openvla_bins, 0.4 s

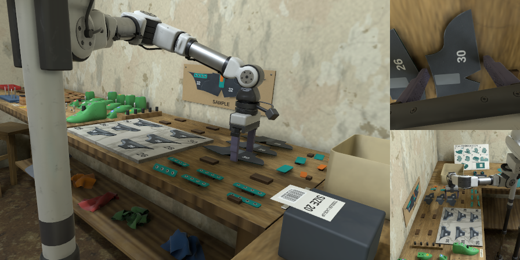R 141 67 844, -6 97 25, -55 17 -81, 100. Base. Camera 280, 6 -97 -24

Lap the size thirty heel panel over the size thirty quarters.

128 128 128 128 128 128 182 128 128 128
